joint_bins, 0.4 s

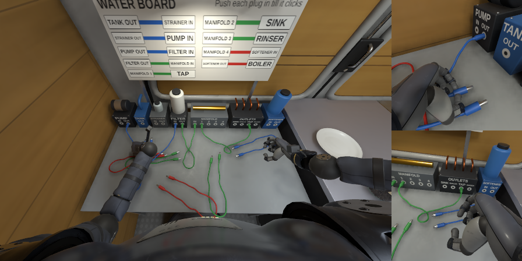R joints 20 101 -71 133 -18 -26 143, 359 -340 164, 18 46 -87, 93 -36 0, 14, tips 17 26 106, 17 67 107, 6 44 74, -10 40 66, -21 39 60. L joints 8 13 -24 87 -30 -75 120, 547 267 0, 50 -7 -86, -14 -99 -1, 3, tips 18 -33 106, 19 -58 108, 7 -44 68, -10 -40 61, -21 -40 55. Torso joints 801. Base. Head -6 54. Camera 121 -8 702, 58 -6 -81, -10 -100 0

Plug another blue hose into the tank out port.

128 128 128 128 128 128 128 38 128 128 128 128 128 128 128 128 128 128 128 128 128 128 128 128 128 128 128 128 128 128 0 128 128 128 128 128 128 128 128 126 128 127 126 128 128 127 128 128 128 128 128 128
